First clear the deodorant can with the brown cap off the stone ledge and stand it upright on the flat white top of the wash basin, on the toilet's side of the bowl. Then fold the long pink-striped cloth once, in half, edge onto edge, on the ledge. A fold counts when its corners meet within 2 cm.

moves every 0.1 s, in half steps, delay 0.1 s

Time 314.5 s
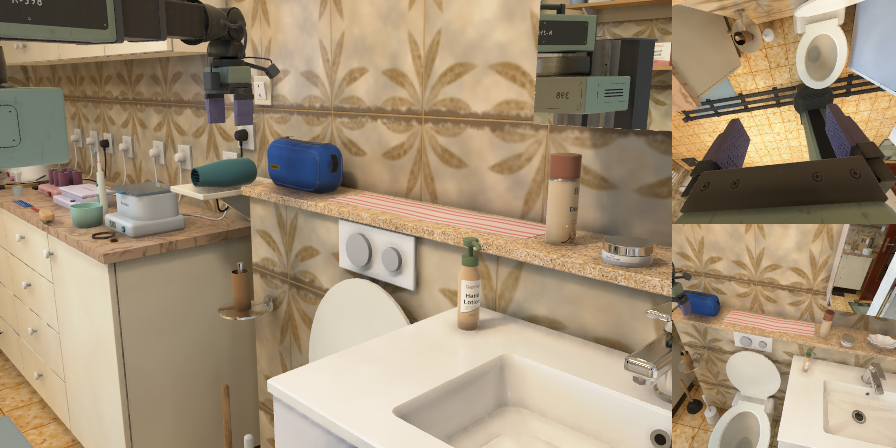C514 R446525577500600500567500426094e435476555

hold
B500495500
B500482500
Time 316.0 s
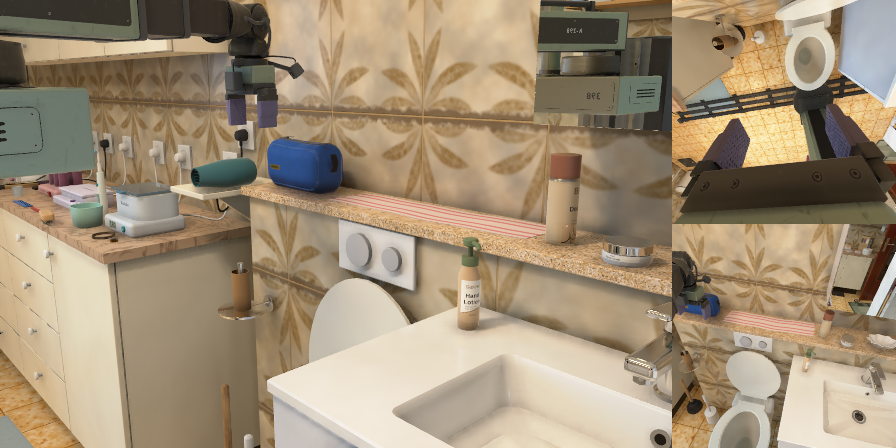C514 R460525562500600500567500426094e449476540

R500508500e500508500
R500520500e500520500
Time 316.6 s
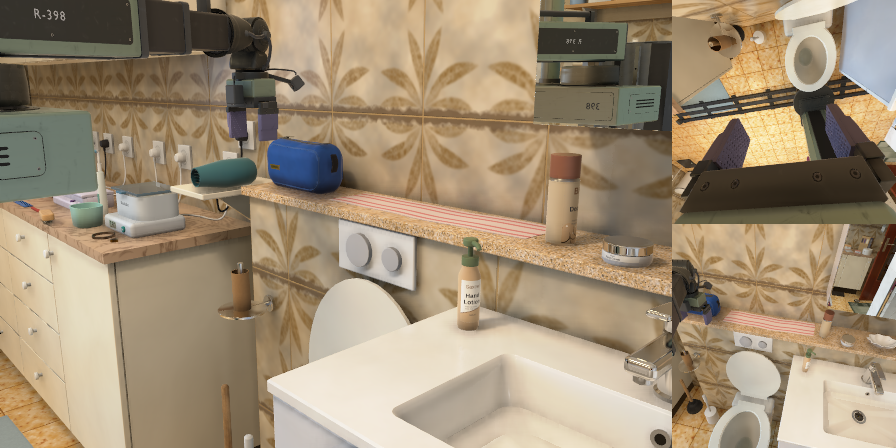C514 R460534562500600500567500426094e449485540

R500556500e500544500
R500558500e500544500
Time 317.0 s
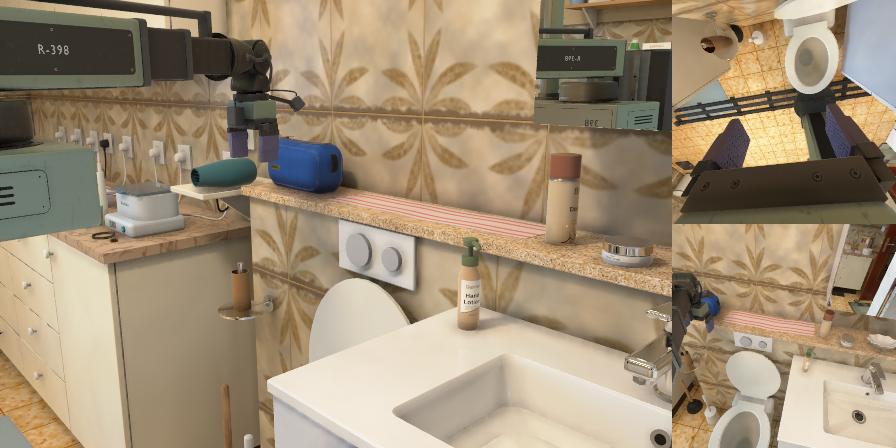C514 R460544562500600500567500426094e449495540

R500558500e500544500
R500556500e500544500
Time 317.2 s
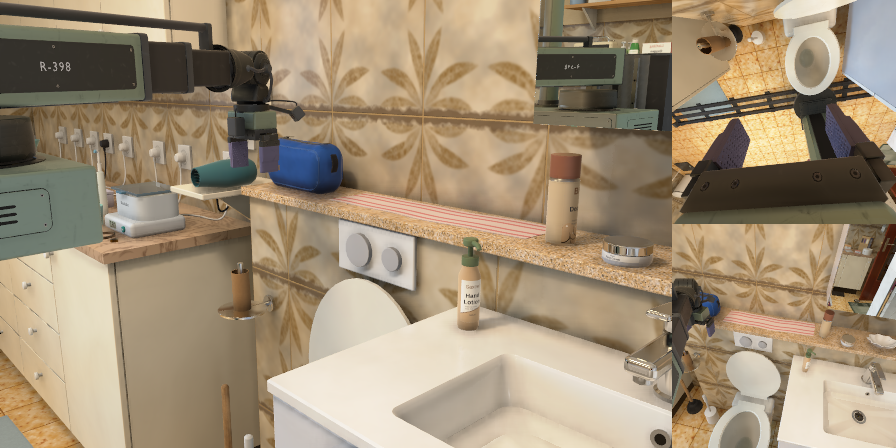C514 R460549562500600500567500426094e449500540

R500556500e500544500
R500558500e500544500
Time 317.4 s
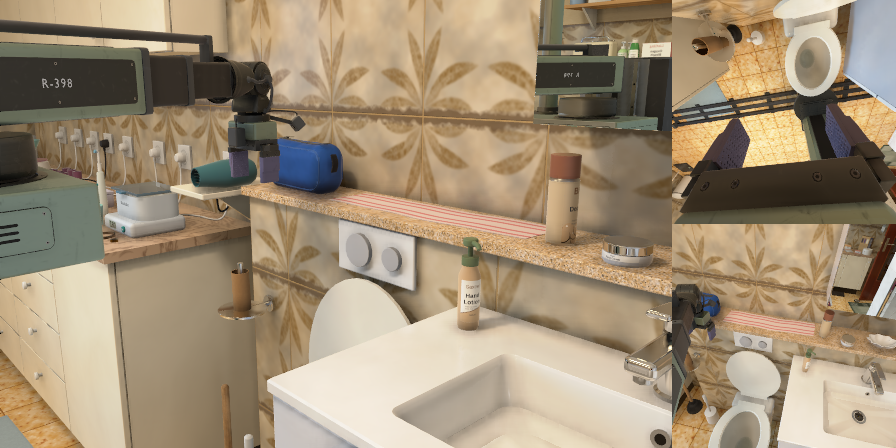C514 R460554562500600500567500426094e449505540

R500556500e500544500
R500556500e500544500
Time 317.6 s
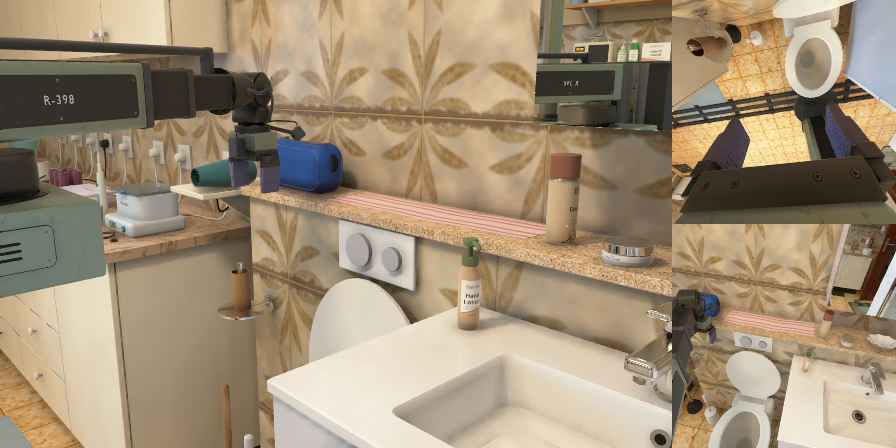C514 R460559562500600500567500426094e449510540

R500556500e500544500
R500556500e500544500
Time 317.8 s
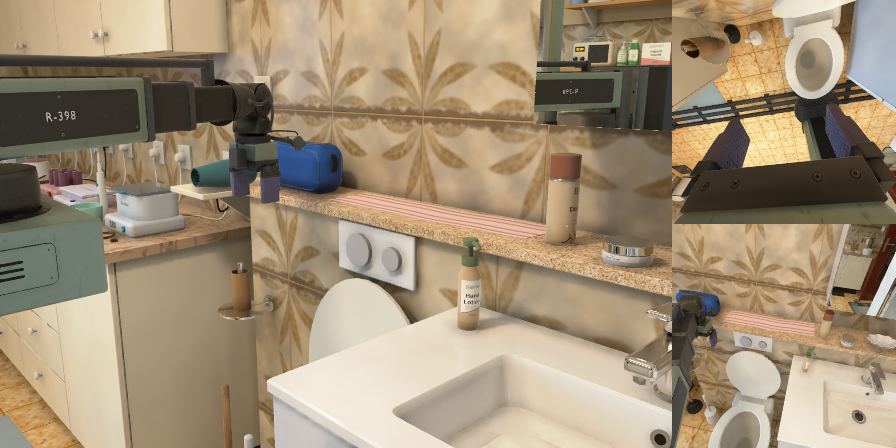C514 R460564562500600500567500426094e449515540

R500556500e500542500
R500556500e500544500
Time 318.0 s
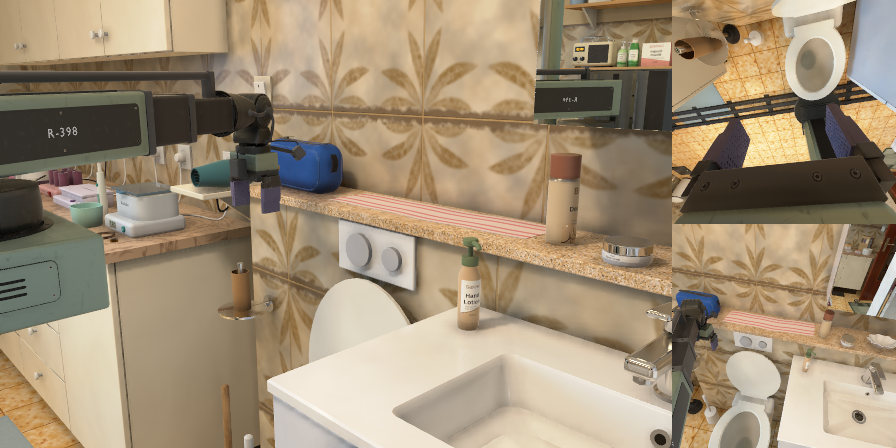C514 R460569562500600500567500426094e449520540

R500552500e500544500
R500542500e500542500
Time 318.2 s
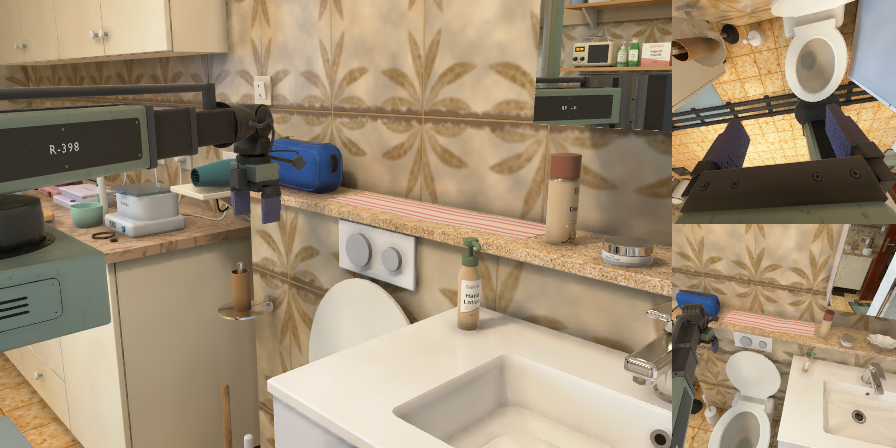C514 R460574562500600500567500426094e449525540

R500530500e500530500
R500514500
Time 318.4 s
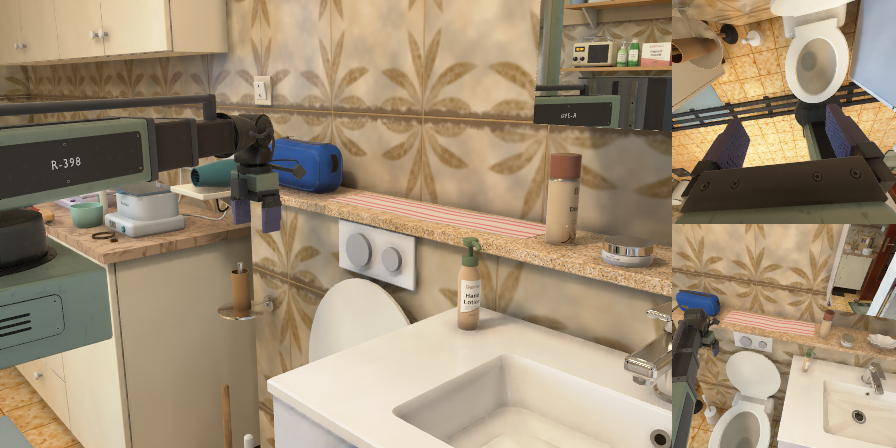C514 R460577562500600500567500426094e449529540

R500502500
hold
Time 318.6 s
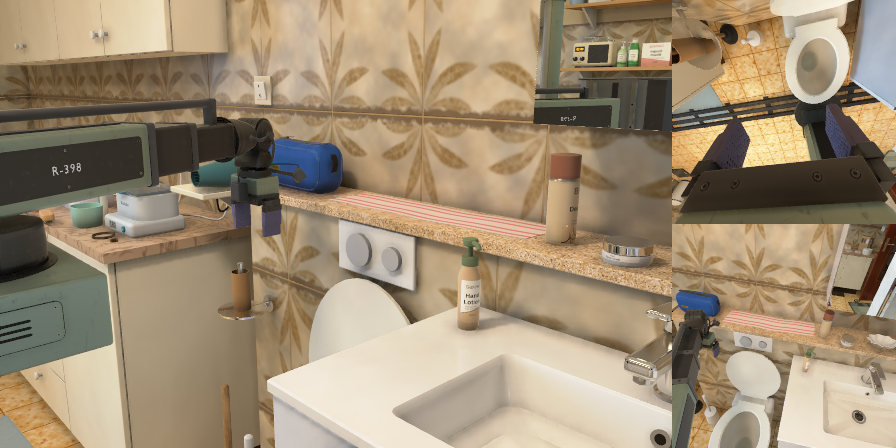C514 R460578562500600500567500426094e449529540

hold
R502498501501500498500
R516498500504504493500
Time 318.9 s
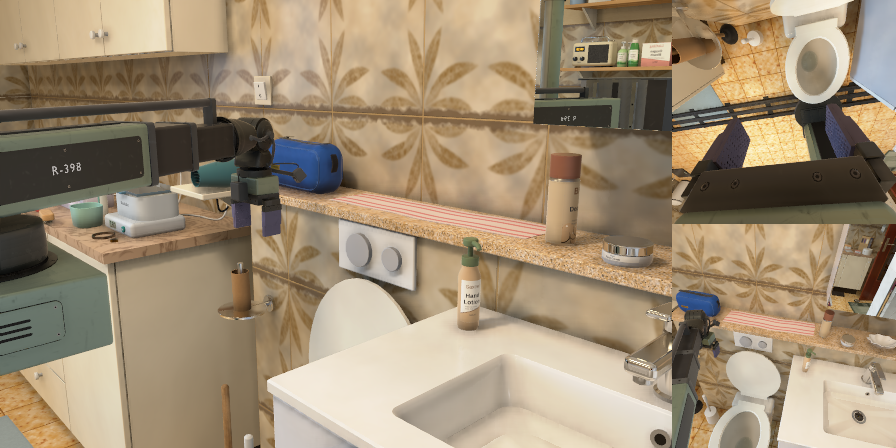C514 R460577562501600500567500426094e449529540

R533498501511508484500
R548498501514512479500
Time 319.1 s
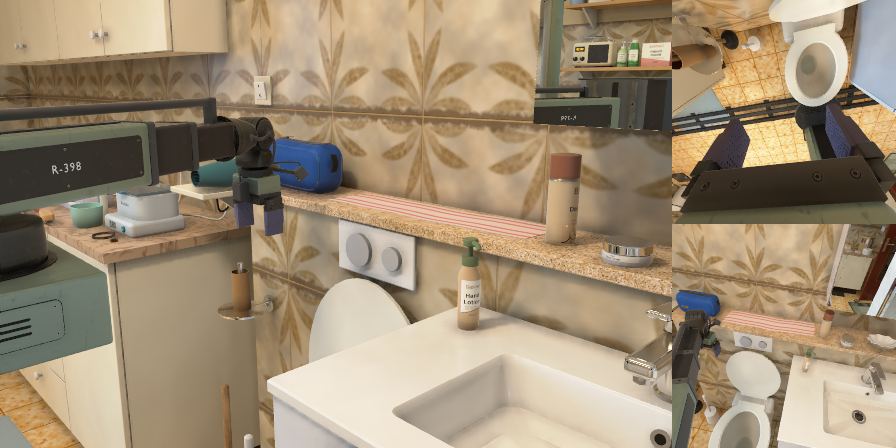C514 R464577562506600504565499424094e450529538

R554494501515514475500
R560490500516516471500
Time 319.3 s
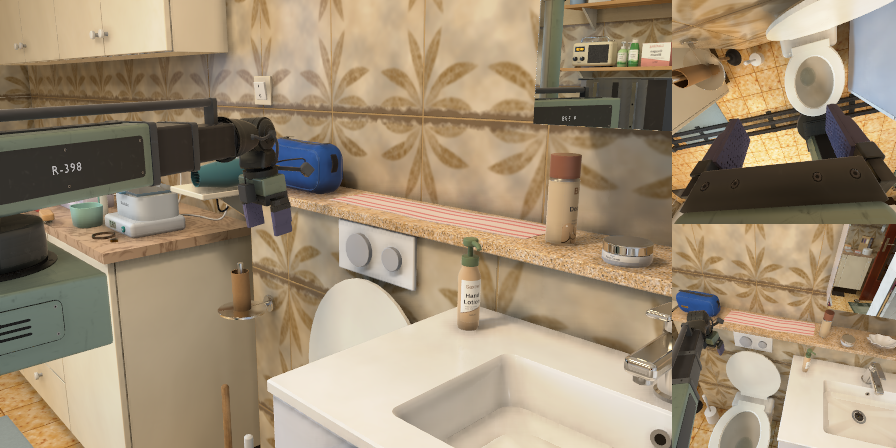C514 R470577563515598509561498420094e451529536

R563486499516516471500
R565482498516516471500
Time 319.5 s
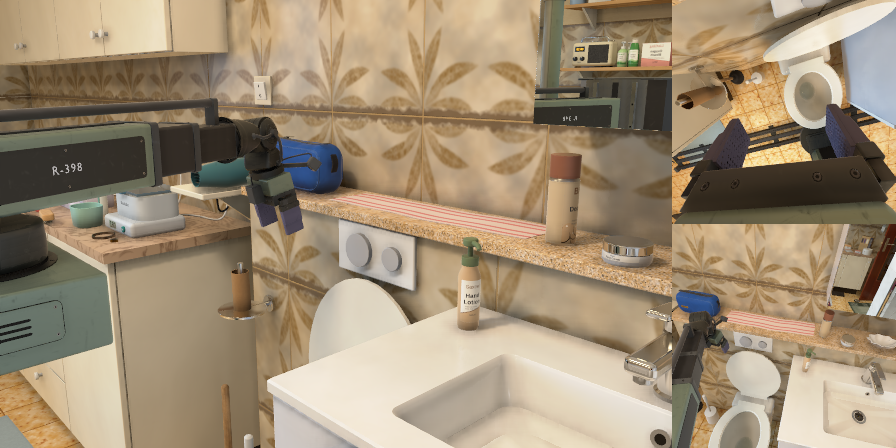C514 R477575562526596513555496417094e452529534

R568478496517516469500
R570474495517518469500
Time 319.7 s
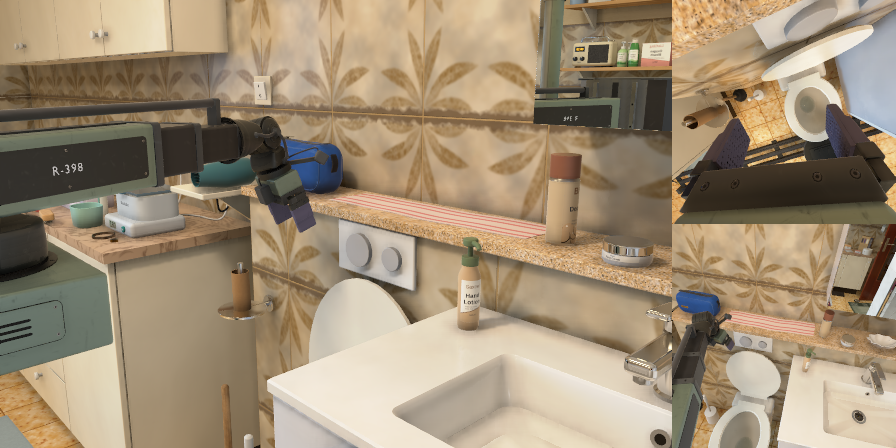C514 R484573562538591517550496413094e453529532

R573472491516518471500
R576470488514518471500
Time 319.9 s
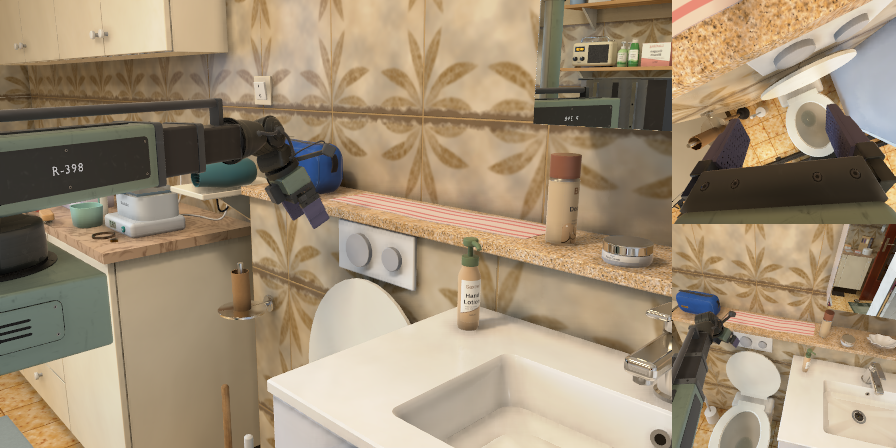C514 R492570561548585520543497410094e455529530

R579466485514518471500
R585464480514518471500
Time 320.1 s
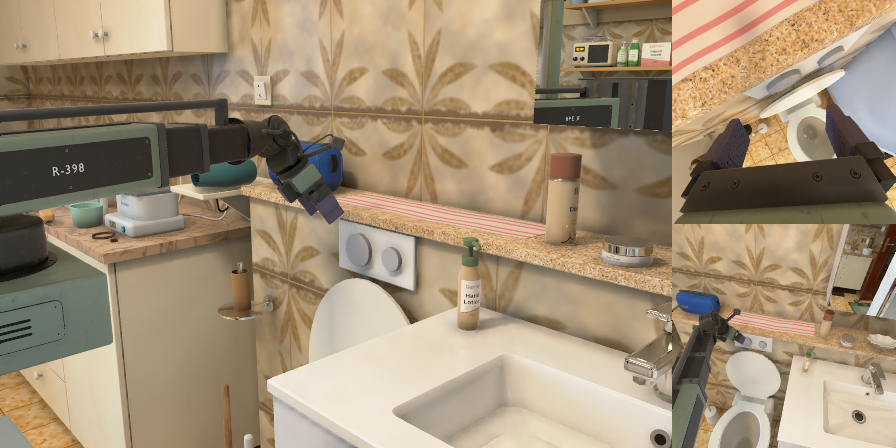C514 R500567560558579521537497407094e459529529

R591464474514520471500
R595466464512520472500
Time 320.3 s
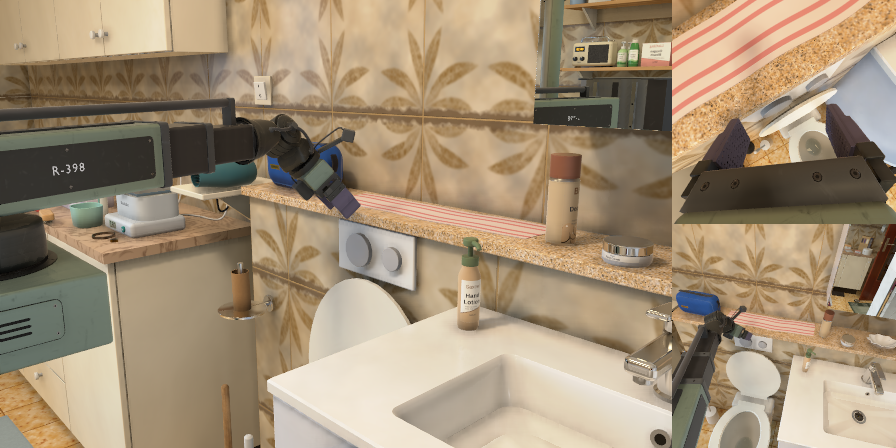C514 R510563557567571520530499404094e463529527

R597468459509520476500
R595472450506520479500
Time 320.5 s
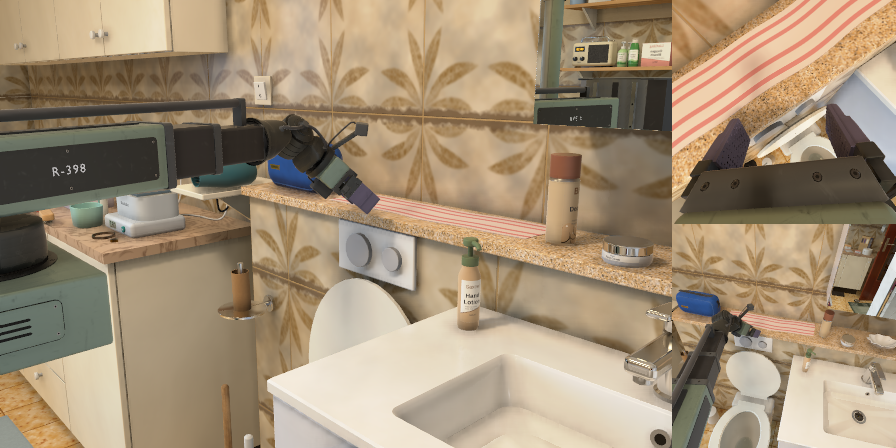C514 R521560552575564517522500403094e469529524

R592476445503520482500
R590478440502518486500
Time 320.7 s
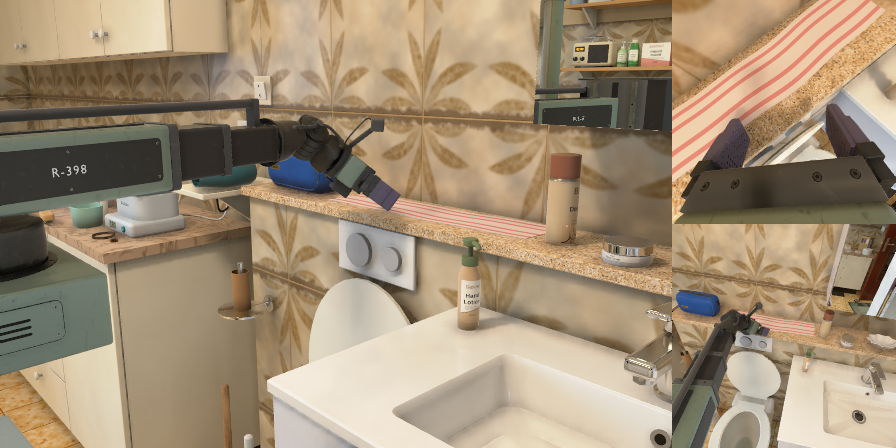C514 R531557547580559512515500401094e475529522

R586482437501518488500
R584484432501518488500
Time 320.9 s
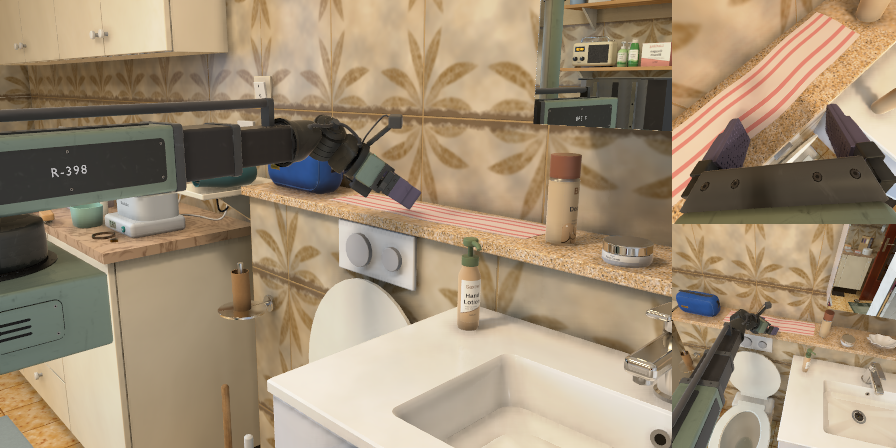C514 R540556540583556507509500400094e482528518

R582484430501516488500
R581486427501514490500
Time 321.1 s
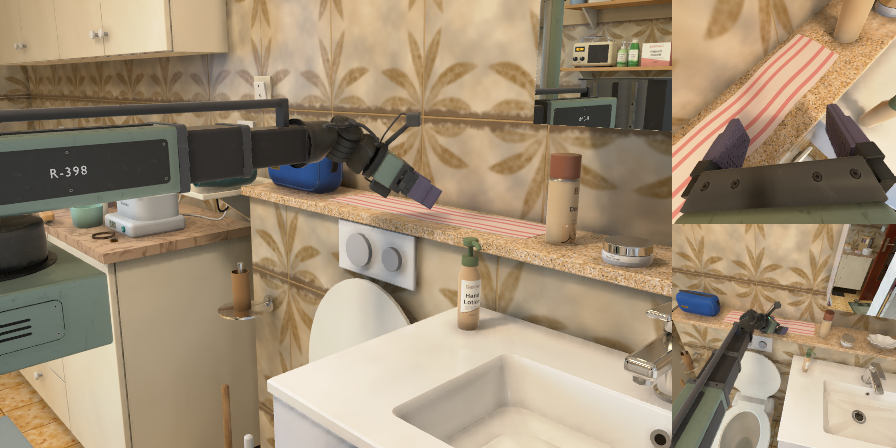C514 R549554532585552503503501400094e489529514

R579486427500514492500
R575488426500514494500
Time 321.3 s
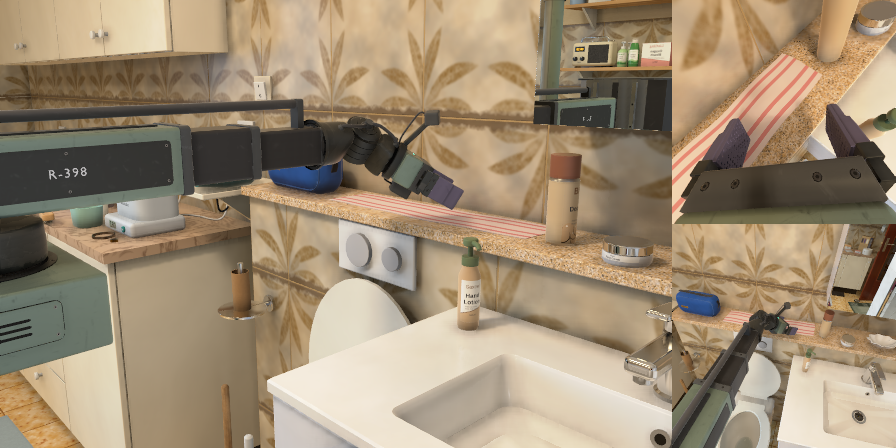C514 R558553524587549499498501400094e496529510

R573490427498514493500
R566492434497514495500
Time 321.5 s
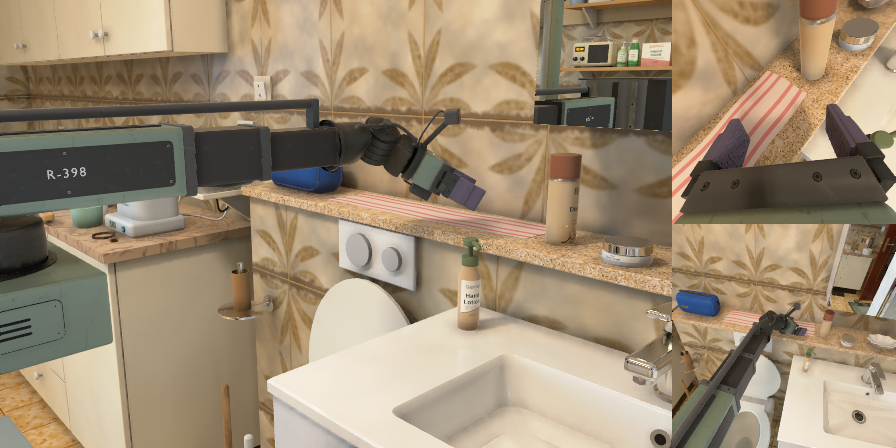C514 R566552516588547494493500400094e503529505

R558496442499512496500
R545496452501508498500
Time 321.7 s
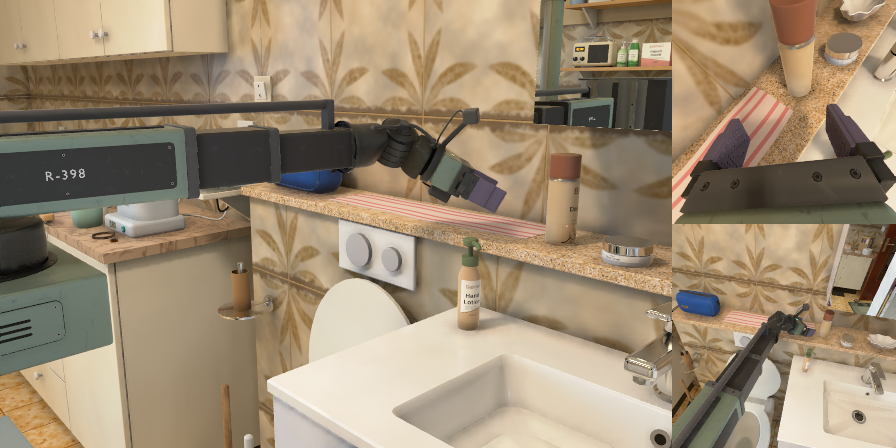C514 R573551510588546490489500401094e508529502

R533496466499506498500
R518498482
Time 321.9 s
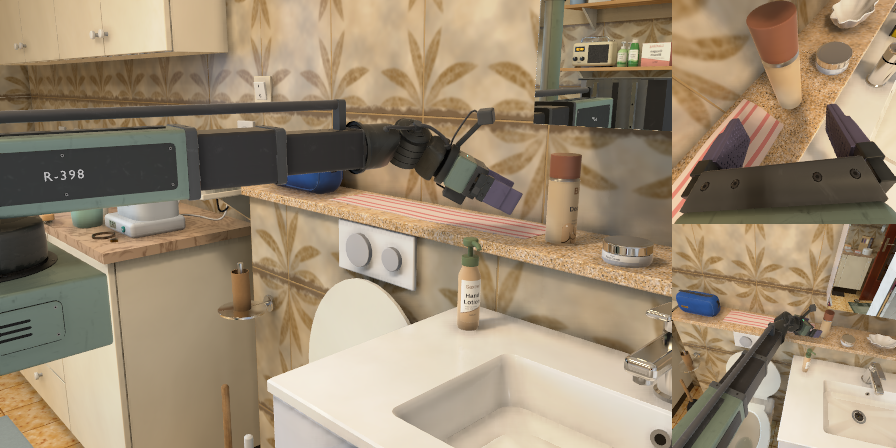C514 R576551506588545488486500401094e512529499

hold
R500500500500500500500
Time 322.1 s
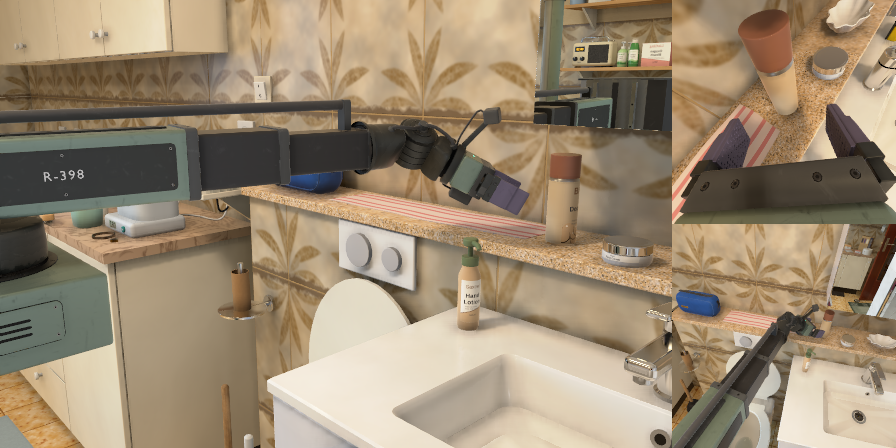C514 R577551505588545487486500401094e512529499

hold
R500500500
hold
R511500499
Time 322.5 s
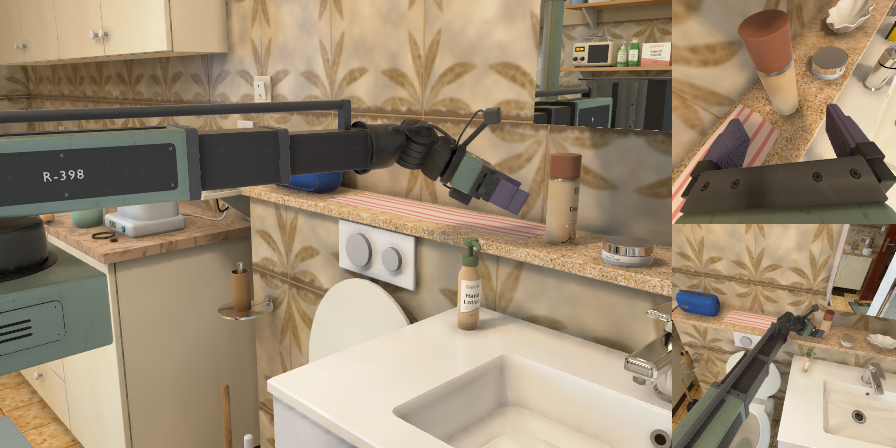C514 R577551505588545487486500401094e512529499

R530500498
R545500496
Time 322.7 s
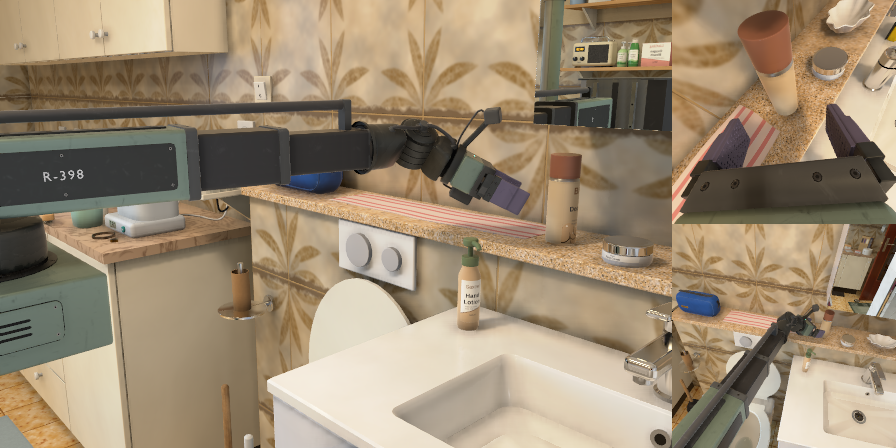C514 R579551505588545487486500401094e515529499

R552500494
R552500494
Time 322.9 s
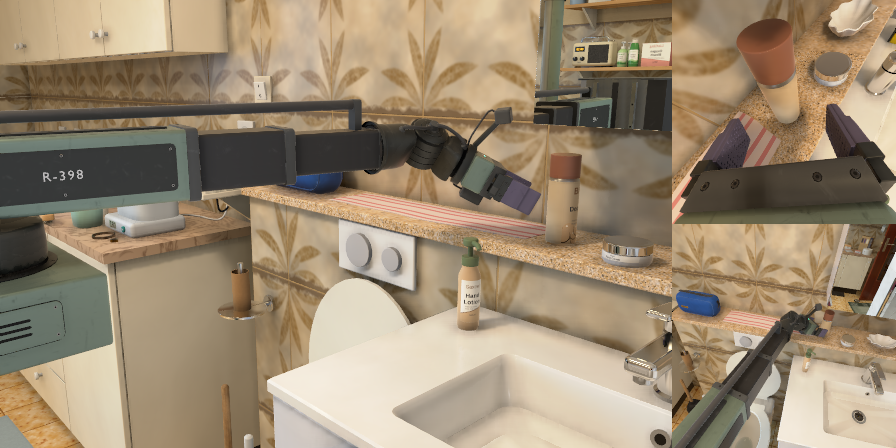C514 R584551504588545488486500401094e521529498

R547500495
R538500496
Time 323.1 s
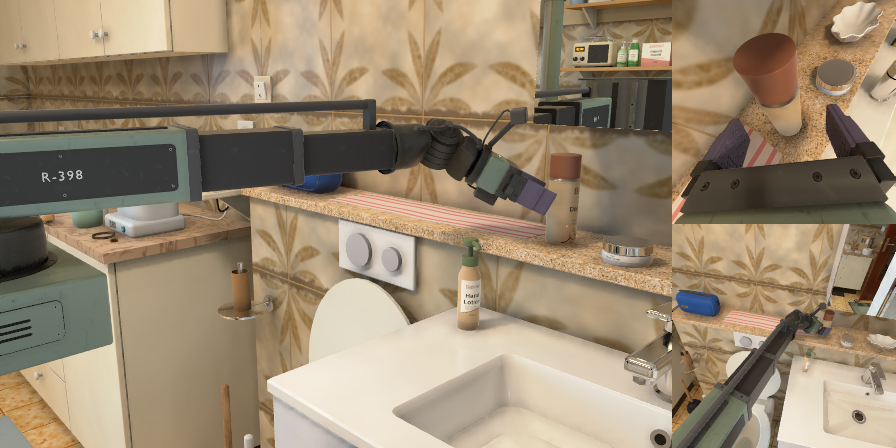C514 R590551504588545487486500401094e526529498

R530500496
R520500495500500500460
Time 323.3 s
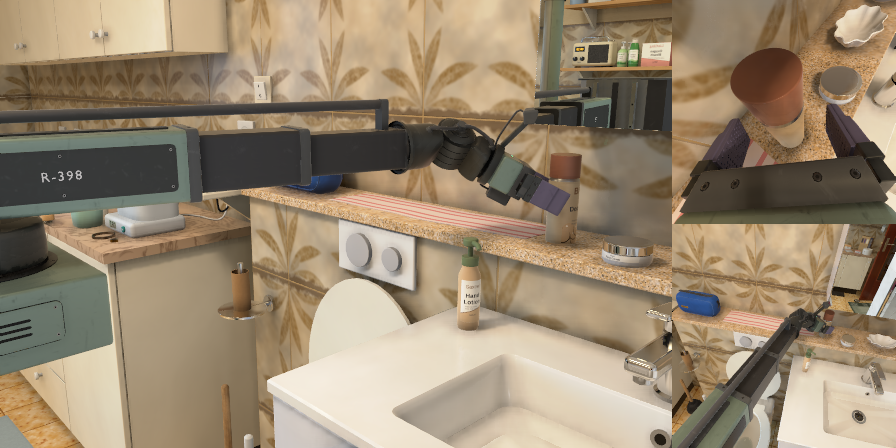C514 R594551503588545487486500401094e529529498

R509500498500500500460
R502498501500500500460
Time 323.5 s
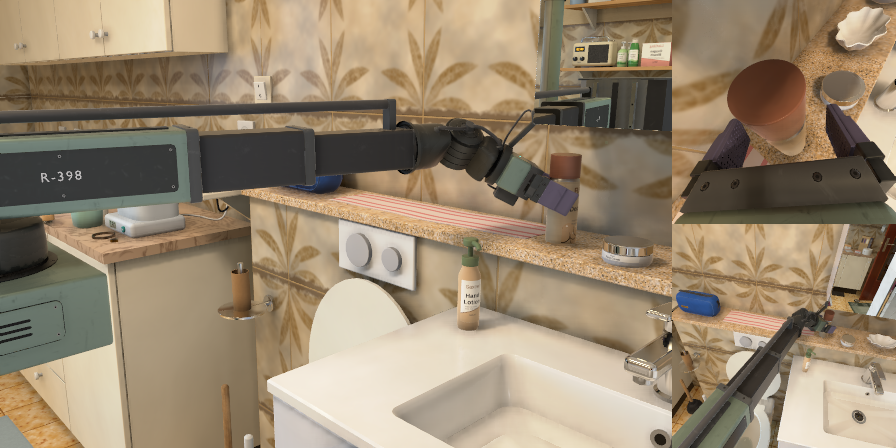C514 R596551503588545487486500401094e530529498

hold
R500500500500500500460
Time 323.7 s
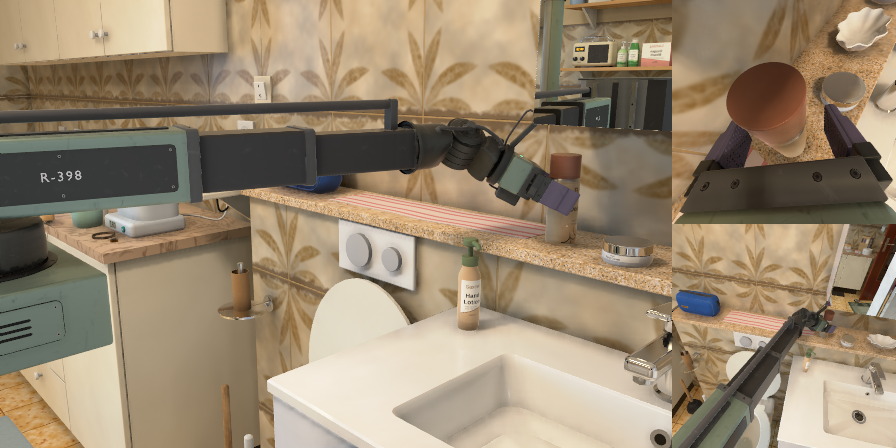C514 R596551503588545487486500401075e530529498

R500500500500500500460
R500500500500500500460
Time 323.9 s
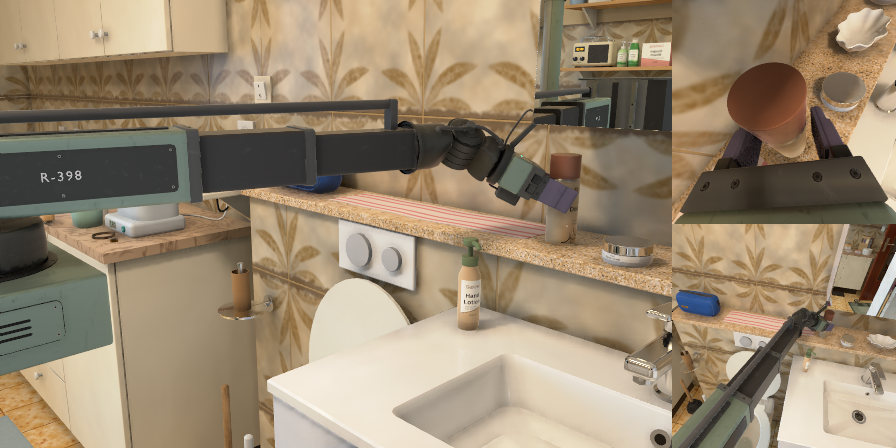C514 R596551503588545487486500401054e530529498

R500500500500500500460
R500500500500500500490
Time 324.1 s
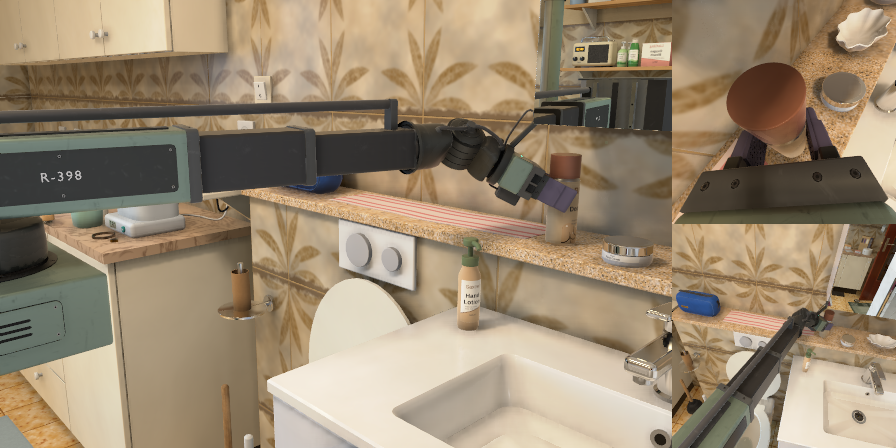C514 R596551503588545487486500401046e530529498

R500500500500500500490
R500500500500500500490
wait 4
R496490499500500494500
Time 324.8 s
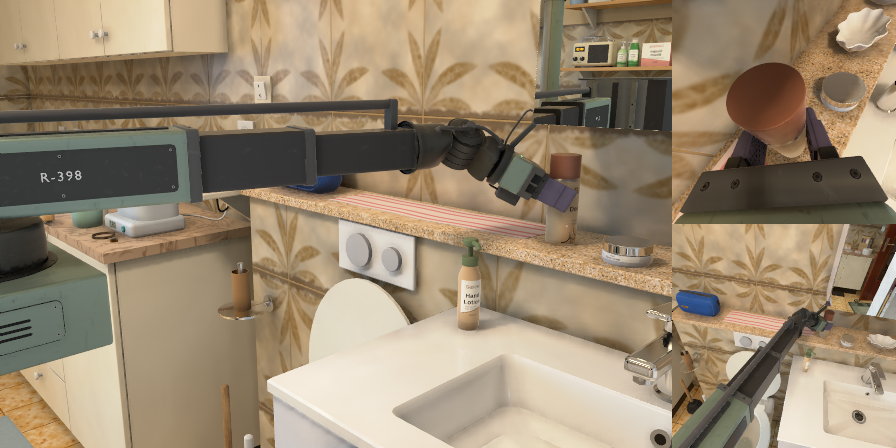C514 R596551503588545488486500401046e530529498

R487480503497500487500
R465474515498500485500
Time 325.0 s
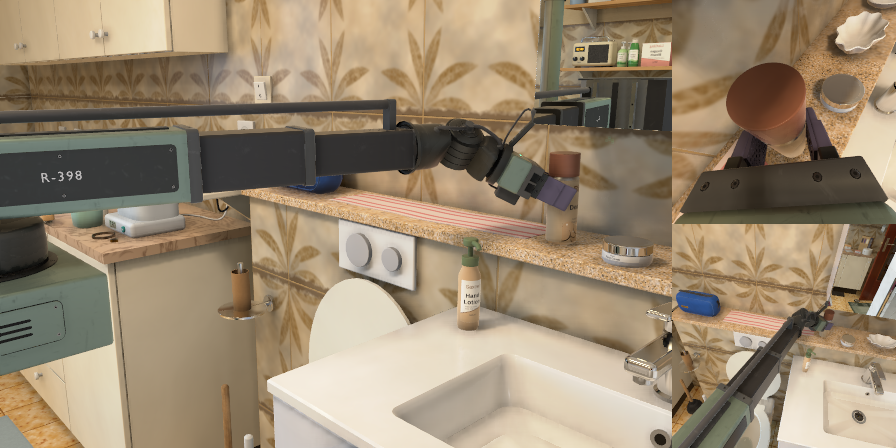C514 R595549503590541487486500401046e528529498

R444474528498502485500
R425478539497504487500
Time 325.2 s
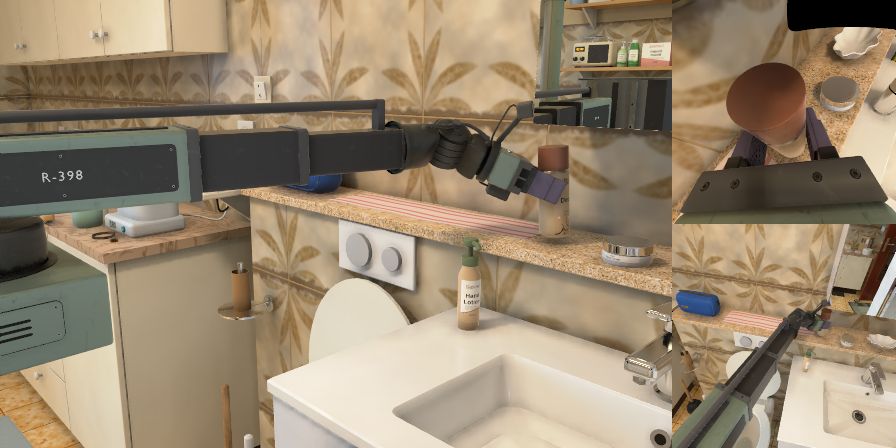C514 R589546506592536486485500401046e522529501

R411484543498504491500
R401490541499504496500
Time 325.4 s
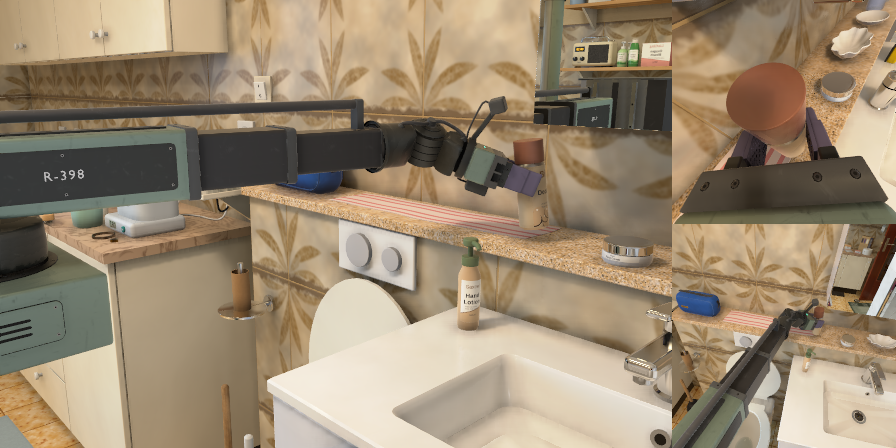C514 R579544511593532485484500401046e512529505

R398494531501508498500
R395496510501512498500
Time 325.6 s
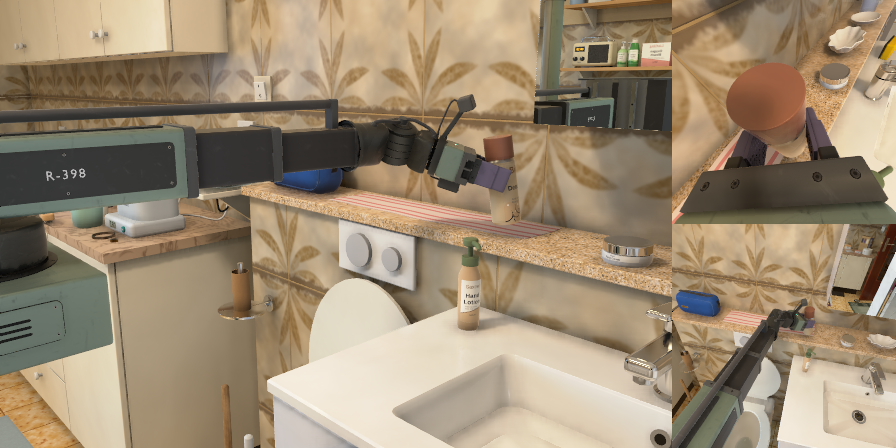C514 R568544514593531482481500402046e502529508

R395498489500516500500
R400502464500524500500
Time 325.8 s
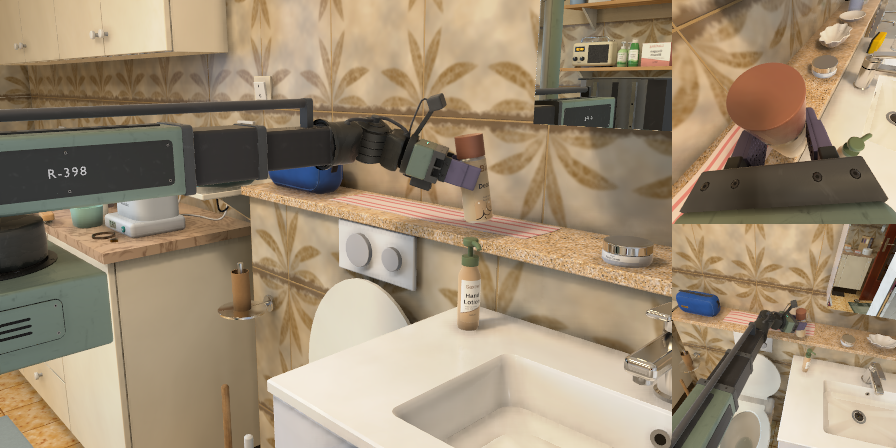C514 R556543513592531477476500403046e491528509

R410502442500528500500
R422504422499528502500
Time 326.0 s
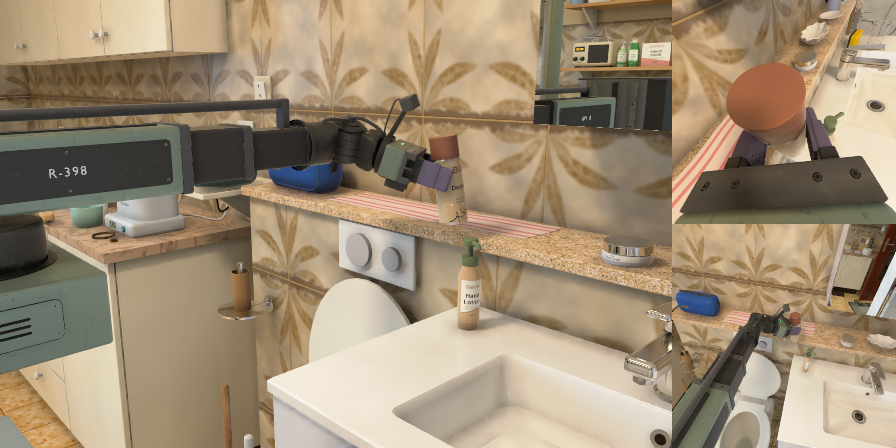C514 R546544508590531468466500406046e483528507

R432506408501528502500
R447510400503526505500
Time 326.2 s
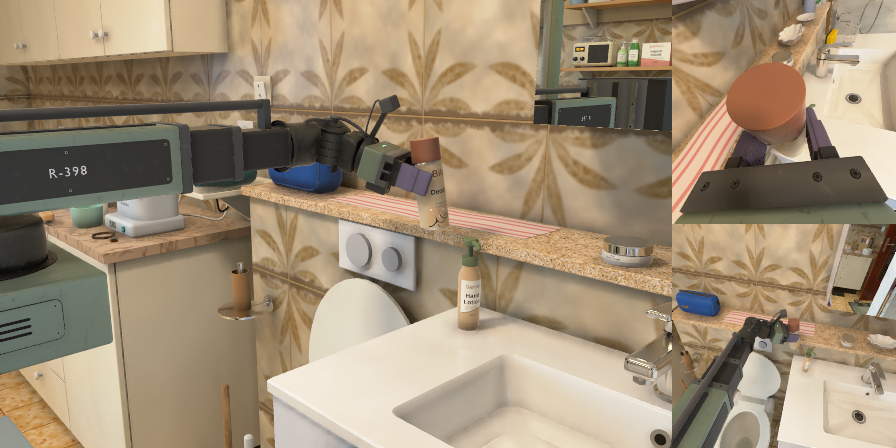C514 R538544498586532459457500410046e477528502

R459514395504522507500
R470518394504518509500
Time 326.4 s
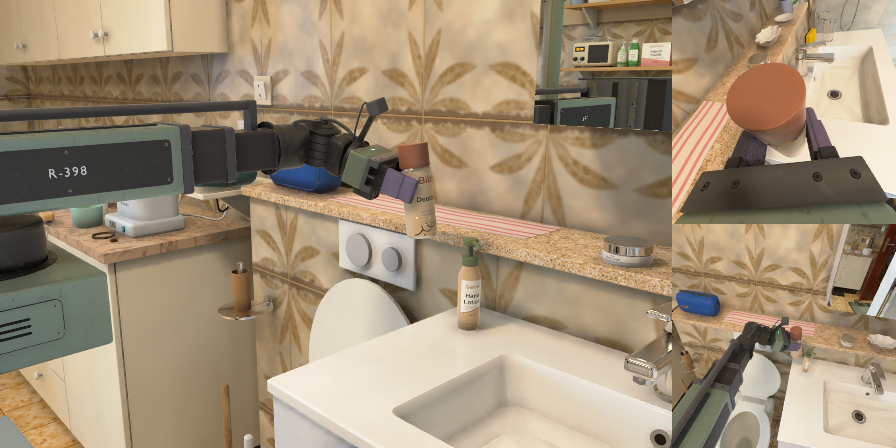C514 R534545487581534453450501414046e474528494

R476518394506516510500
R483518404506512510500
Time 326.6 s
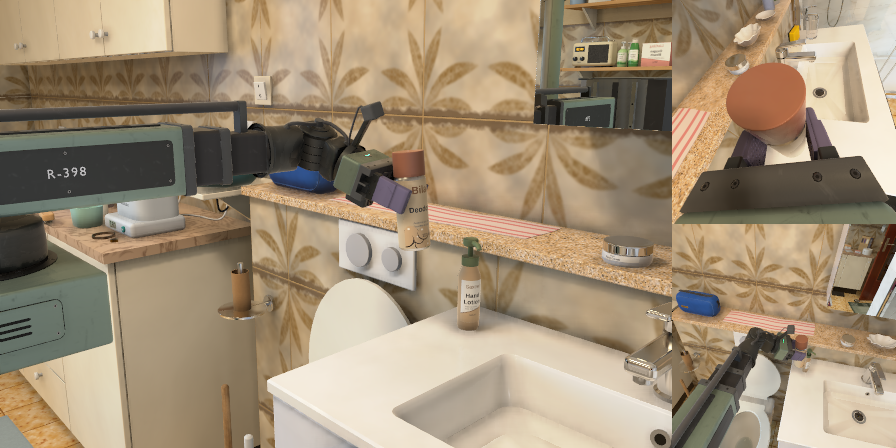C514 R531547475577538449445500417046e473528485

R488518418506508510500
R492516433504506507500
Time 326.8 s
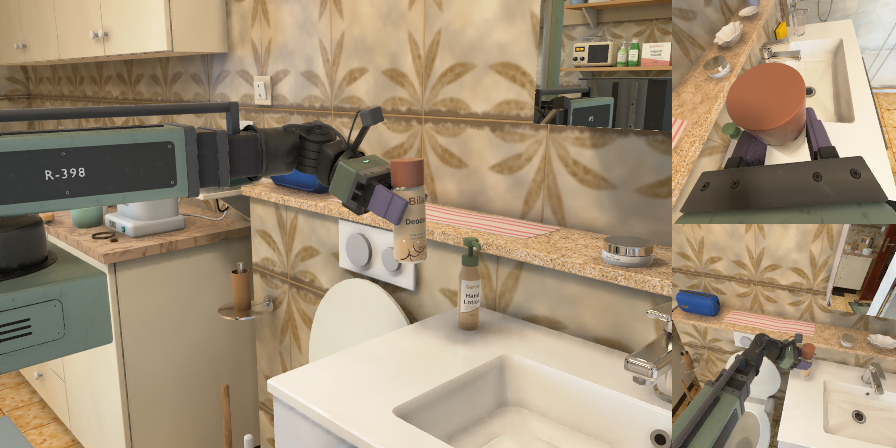C514 R529549466574542448442500418046e472528478

R493512450504504507500
R497508474
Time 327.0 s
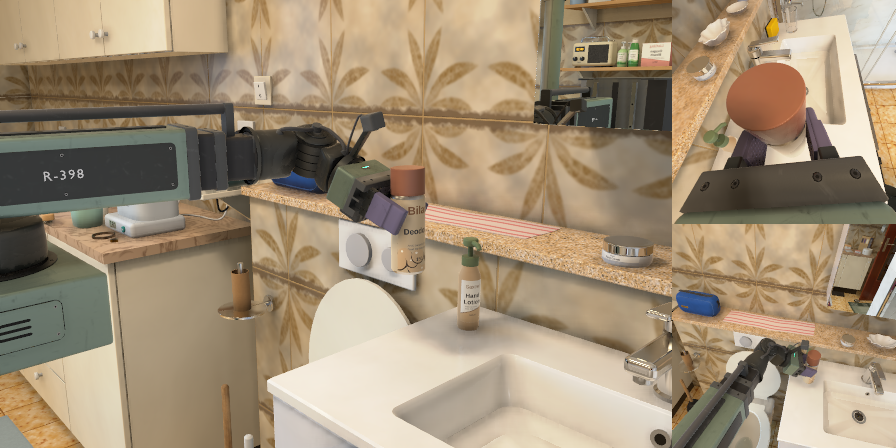C514 R529550460572545447441500419046e472529474

hold
hold
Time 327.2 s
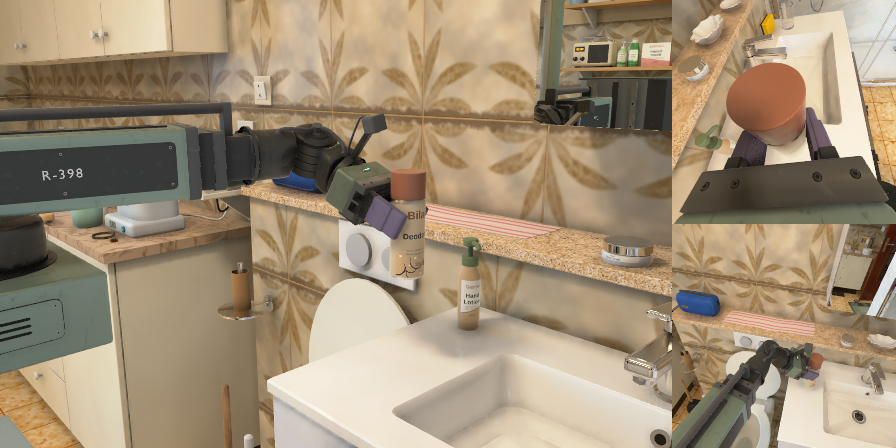C514 R529551459572546447441500419046e472528473

R500500500
hold
R500508500e498510499
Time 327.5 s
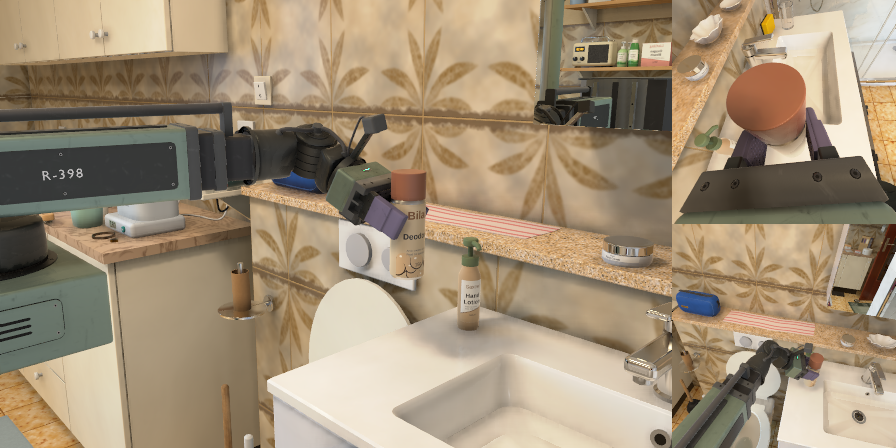C514 R529551459572546447441500419046e472528473

R500522500e498524499
R500536500e498536499
